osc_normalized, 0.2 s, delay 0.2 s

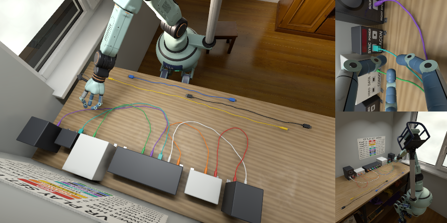R 561 -269 881, 68 -30 -67, -54 41 -73, 20, tips 0 -17 146, 16 9 147, -16 10 147. Base. Camera 799 272 1649, -38 -18 -91, -31 95 -6

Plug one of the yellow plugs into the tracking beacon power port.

[-0.075, 0.009, -0.001, 0.030, 0.008, -0.067, 0.95, 0.000, -0.003, -0.001, 0.002, 0.000, 0.001, -0.002, 0.000, 0.001, 0.000, 0.000, 0.000]
